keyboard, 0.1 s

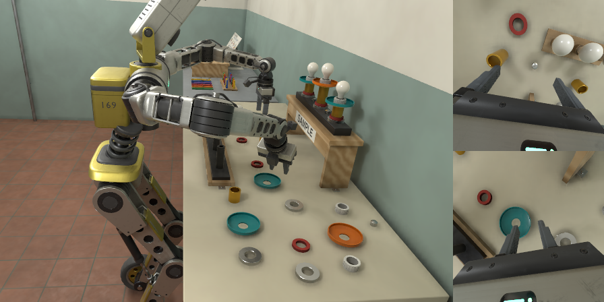R 210 528 1002, 25 86 45, 87 0 -49, 39. L 190 496 1464, 0 100 0, -12 0 99, 110. Base. Camera 618, 3 43 90, 100 -7 0

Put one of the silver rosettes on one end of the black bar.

R> d11 f9 s18 e8 z32
